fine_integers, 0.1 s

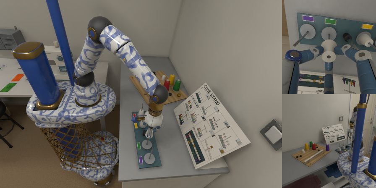R 416 -279 1006, 0 1 -100, 34 94 1, 24, tips 0 -20 146, 18 10 146, -17 10 146. Base. Camera 274 -671 1603, 13 74 -66, 99 -10 9
41608,-27872,100616,5398,30916,111,2430,0,-2029,14602,1771,990,14576,-1738,965,14559,0,0,0

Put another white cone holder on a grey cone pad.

41615,-27873,97293,5399,30918,110,969,0,-1060,14239,648,316,14055,-608,209,13960,0,4,0
